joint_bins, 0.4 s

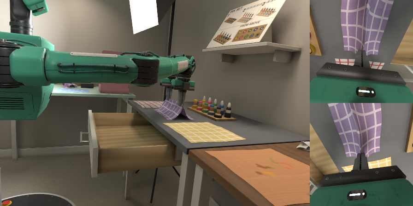R joints 93 6 -81 49 86 -98 -44, 756 -37 879, 0 0 -100, 100 -5 0, 2. L joints 93 18 -84 55 89 -97 -56, 766 144 878, 0 0 -100, -100 6 0, 2. Torso joints 458. Base. Camera 281 -927 1040, 35 92 -17, 94 -34 8

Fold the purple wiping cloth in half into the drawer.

138 131 127 134 137 121 133 1 139 131 125 134 137 121 132 0 128 128 128 128
